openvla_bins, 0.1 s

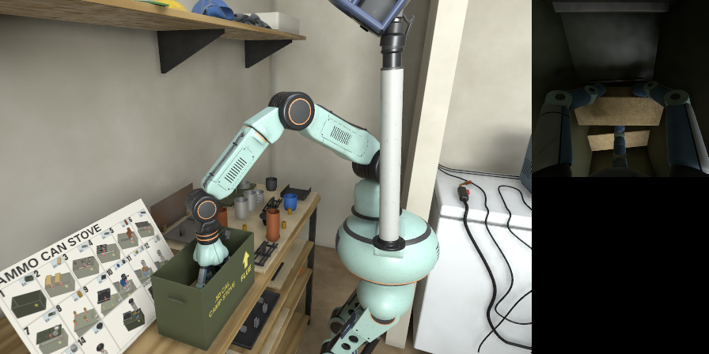R -141 308 945, 9 94 34, 59 22 -77, 58, tips 0 -33 145, 26 12 144, -43 23 147. Base. Camera 659, 0 -94 -34

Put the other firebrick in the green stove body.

128 129 128 128 127 129 77 128 128 128 128 128 128 128 128 128 128 128 128
